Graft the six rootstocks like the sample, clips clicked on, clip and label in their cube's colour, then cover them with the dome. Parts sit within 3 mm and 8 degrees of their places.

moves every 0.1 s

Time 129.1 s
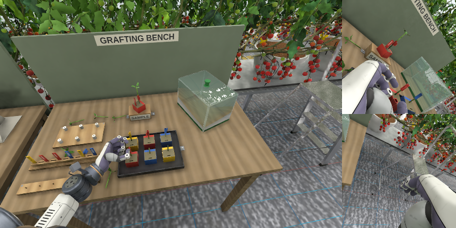C546 R647567278500600500526500597096t515488623i521606624m504606625r487607622l472604602e624533175 L458640340594504533533502405016t518475607i517431608m507456574r490460566l479461560e405627222 E515545

L482483499506507508500
L477483502511513514500e469484516
L472485505514518520500
L470488507516520523500
L468492509517521524500
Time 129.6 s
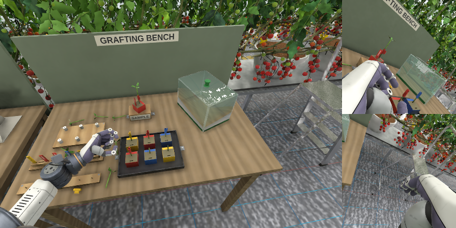C546 R647567278500600500526500597096t515488623i521606624m504606625r487607622l472604602e624533175 L447634341596523514509524403016t518475607i517432608m507456574r490460566l479461560e392620230 E515545

L467495509518522525500
L466498509519523525500
L466500509519523526500e478479540
L465503510519523526500e479477541
L466506510519523526500e481475539
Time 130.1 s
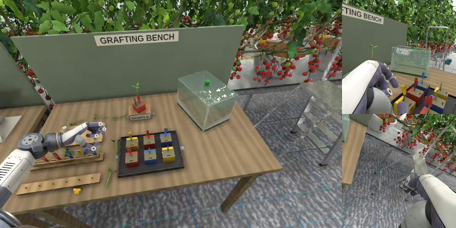C546 R647567278500600500526500597096t515488623i521606624m504606625r487607622l472604602e624533176 L432634344582556495464545418016t518475607i517432608m507456574r490460566l479461560e381611249 E515545

L467509509518523526500
L467510508519523526500
L468512508519523526500
L470515507518523526500
L471517507518522526500
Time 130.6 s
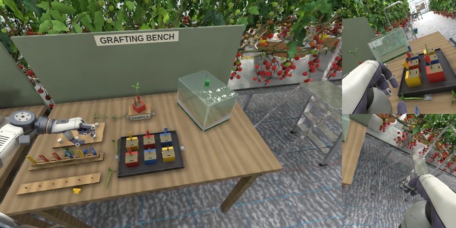C546 R647567278500600500526500597096t515488623i521606624m504606625r487607622l472604602e624533176 L415640348548587493420540455016t518475607i517432608m507456574r490460566l479461560e375601264 E515545

L473520506518522525500
L476522505518521524500
L479524504517520523500e496489505
L485523503514517519500
L489522501511513515500
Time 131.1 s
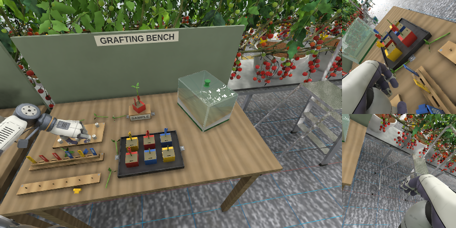C546 R647567278500600500526500597096t515488623i521606624m504606625r487607622l472604602e624533175 L400652351508599512400508497016t518475607i517432608m507456574r490460566l479461560e374596269 E515545

L494520501506508509500
L497516500503503504500
L499509501
hold
hold
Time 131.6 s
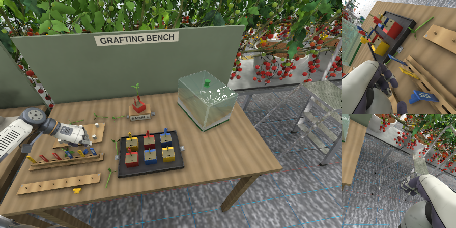C546 R647567278500600500526500597096t515488623i521606624m504606625r487607622l472604602e624533175 L398658352501598518400500504016t518475607i517432608m507456574r490460566l479461560e375597269 E515545

hold
L500504499499499500500
L500508499
L500512500500498500500
L500514500
L499515500500499500500
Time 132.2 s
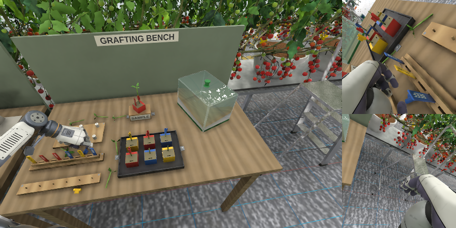C546 R647567278500600500526500597096t515488623i521606624m504606625r487607622l472604602e624533175 L398662352500598517400500502016t518475607i517432608m507456574r490460566l479461560e376599268 E515545

L499514500
L500514500
L501514500
L500512500
L500509500
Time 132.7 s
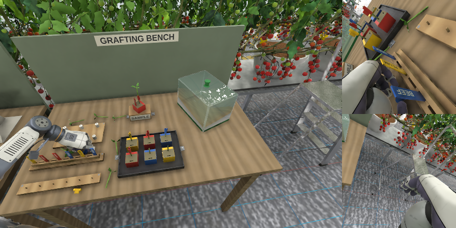C546 R647567278500600500526500597096t515488623i521606624m504606625r487607622l472604602e624533175 L398669352500599517400500502016t518475607i517432608m507456574r490460566l479461560e378603269 E515545

L500507500
L500506500
hold
hold
hold
Lt500495499i501505500
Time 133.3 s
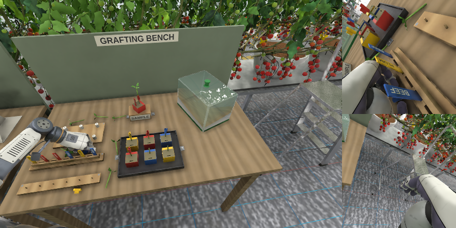C546 R646567278500600500526500597096t515488623i521606624m504606625r487607622l472604602e624533176 L398671352501598517400500502016t518475607i517432607m507456574r490460566l479461560e379604270 E515545

hold
Lt500496500
Lt500498500i500504500
Lt500498500i500504501
Lt500498500i500504501
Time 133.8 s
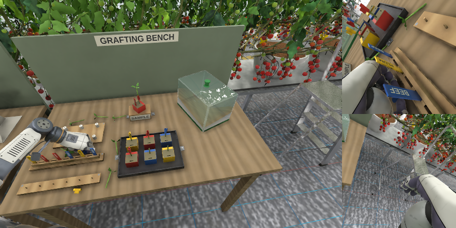C546 R646567278500600500526500597096t515488623i521606624m504606625r487607622l472604602e624533176 L398671352500599517400500502008t518470606i518438607m507456574r490460566l479461560e379604270 E515545

Lt500501500i500500501
Lt500499499i500501499m500500499r500500499l500500499
Lt500497498i500503498m500500497r500500497l500500497
L499501500t500497499
L499499500t500497499m500500497r500500497l501500497
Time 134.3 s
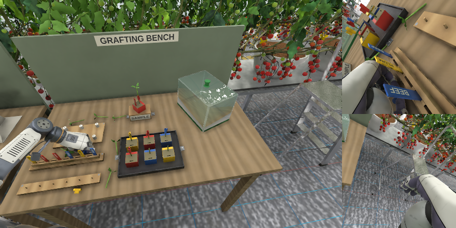C546 R647567278500600500526500597096t515488623i521606624m504606625r487607622l472604602e624533175 L398671352500599517400500502006t518469606i518439607m507456571r490460563l479461557e379604270 E515545

L500498500i501504499m500500497r500500497l501499498
L500496500i501505499m500500497l501499498
L500493500m500500497r500500497l500500498
L500490500m500500497r500499497l500500498
L500487500t500499500i501503498r500499498l500499499
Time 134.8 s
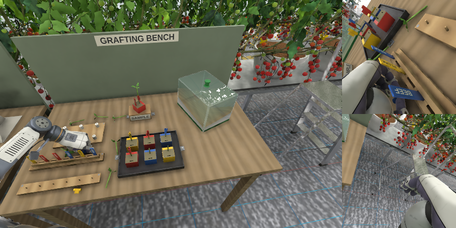C546 R647567278500600500526500597096t515488623i521606624m504606625r487607622l472604602e624533175 L398668351500599517400500502006t518468606i518439608m507456567r490460559l479460554e378602269 E515545

L500485500i500503498m500499500r500499500
L500486500m500500501l500500501
L500488500t499500500r500500501
L500492500
hold
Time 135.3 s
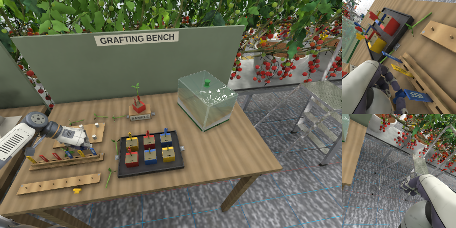C546 R647567278500600500526500597096t515488623i521606624m504606625r487607622l472604602e624533175 L398662351500599517400500502006t518469607i518439608m507456567r490459560l478460554e376600268 E515545

Lt500498499i501504498m500500501
Lt500498499i500502500r500500501
hold
Lt500496501i500503502m499500507r500501506l500501505
Lt500496501i500504501
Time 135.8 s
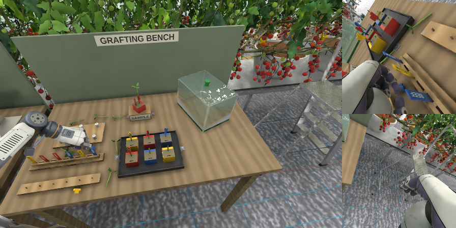C546 R647567278500600500526500597096t515488623i521606624m504606625r487607622l472604602e624533175 L398662351500599517400500502002t518466606i519443607m507456568r490459561l478460554e376600268 E515545

Li501504500m500500505
Lt500497500i501505500
Lt500497500
L501495501500499500500t500496500i500502500
L502493501t500496499
